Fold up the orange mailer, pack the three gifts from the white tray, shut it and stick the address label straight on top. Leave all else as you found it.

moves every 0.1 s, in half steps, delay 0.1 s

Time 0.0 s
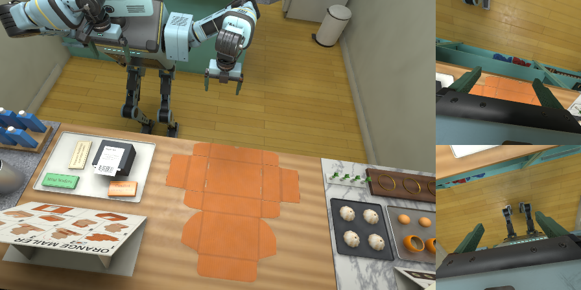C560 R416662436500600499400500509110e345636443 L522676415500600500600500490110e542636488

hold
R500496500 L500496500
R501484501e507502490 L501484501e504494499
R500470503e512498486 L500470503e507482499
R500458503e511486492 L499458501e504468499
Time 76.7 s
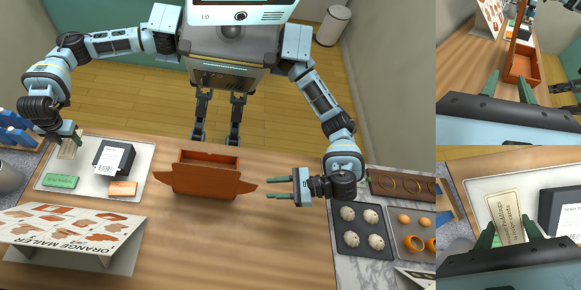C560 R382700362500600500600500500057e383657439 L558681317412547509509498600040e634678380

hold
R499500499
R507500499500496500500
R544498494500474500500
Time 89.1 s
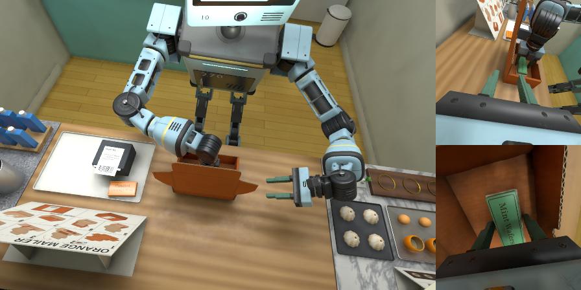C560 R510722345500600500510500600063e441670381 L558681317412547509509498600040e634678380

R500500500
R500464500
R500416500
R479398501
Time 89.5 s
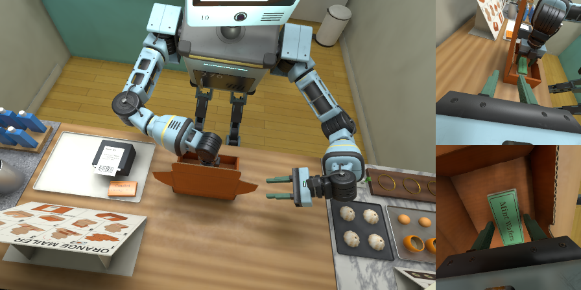C560 R510716345500600500510500600063e441668381 L558681317412547509509498600040e634678380

R449410508
R419442512
R398476516
R387494518
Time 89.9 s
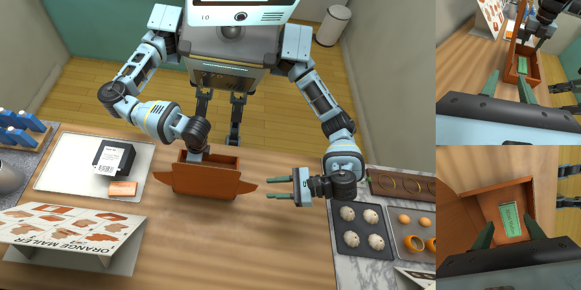C560 R497700347500600499510501600063e432659383 L558681317412547509509498600040e634678380

R384498518
R384498518e416496560
R385498520501500501508e418492565
R387498510e430494563
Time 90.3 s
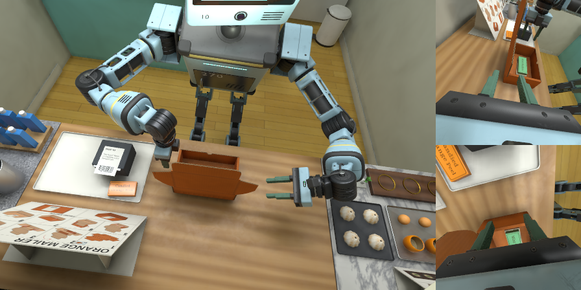C560 R471699351500600499510501600063e412659395 L558681317412547509509498600040e634678380

R387500496503498500500e444498557
R402500462500494500500
R423504427500488500500
R438508404501484501500
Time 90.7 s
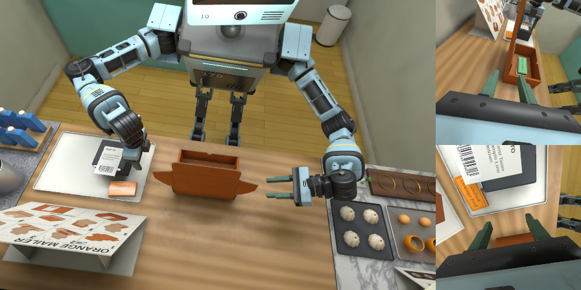C560 R448699346500600499506500600071e400658406 L558681317412547509509498600040e634678380

R448508397500484500500
R466506427499488501500
R486502469
hold
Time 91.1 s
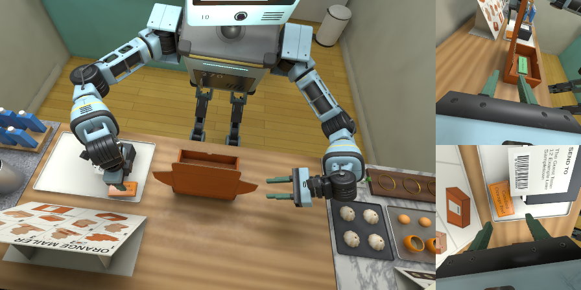C560 R438700329500600501496499600071e407658399 L558681317412547509509498600040e634678380

hold
hold
R501500499
hold
R503500497
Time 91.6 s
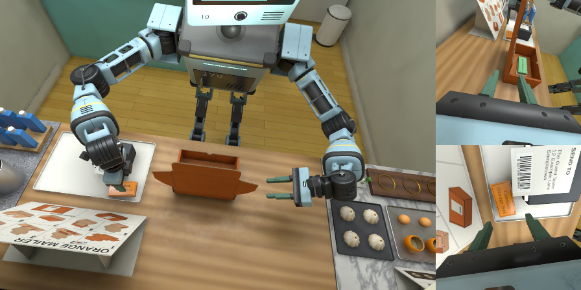C560 R438700329500600500496500600071e407658399 L558681317412547509509498600040e634678380

hold
hold
hold
R490534501500502500503
R482570501501504499500
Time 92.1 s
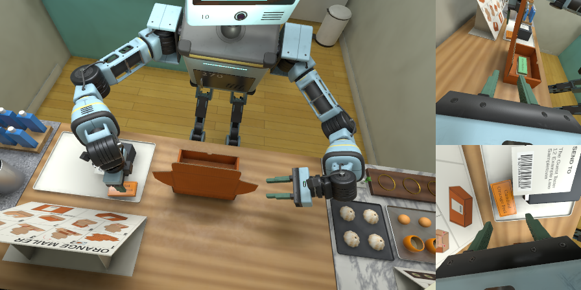C560 R439700328500600500496500600071e408658398 L558681317412547509509498600040e634678380

R484586501
R494580500
R501558501
R501564501
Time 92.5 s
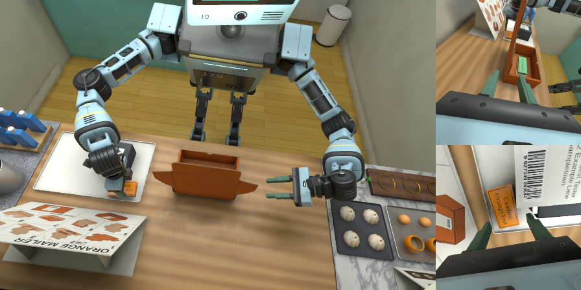C560 R436713328500600501498499600074e407663399 L558681318412547509509498600040e634678380

R501572501496500499500
R503576500492500497487
R496504496500500500500
R496504487497500500508 L496504493
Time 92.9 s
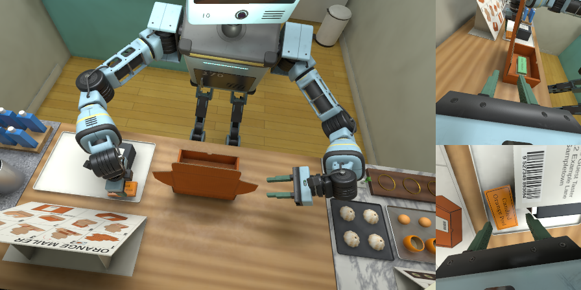C560 R436714330499600506498494600066e409664398 L558681318412547509509498600040e634678380

hold
hold
hold
R513496502499502493491
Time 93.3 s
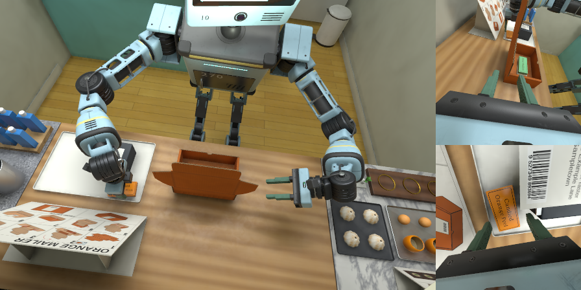C560 R436714328499600506497494600074e410664397 L558681317412547509509498600040e634678380

R524500502503502486500
R518514502502500490500
R507528502
R501536499
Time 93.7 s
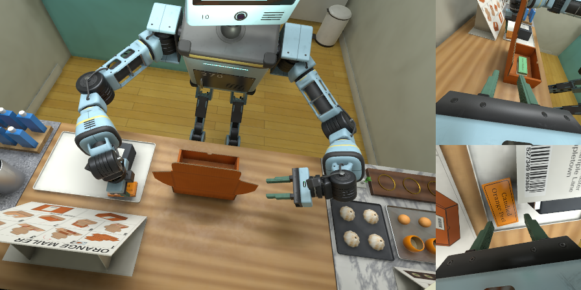C560 R439715328505600507498494600065e410665397 L558681317412547509509498600040e634678380

R499534499
R500520500
R500506500
hold
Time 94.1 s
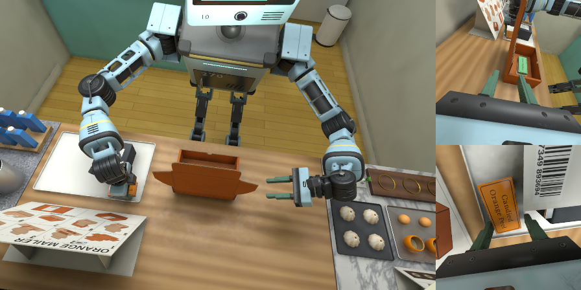C560 R439722328505600507498494600065e410668398 L558681317412547509509498600040e634678380

R500500500500500500495
hold
hold
hold
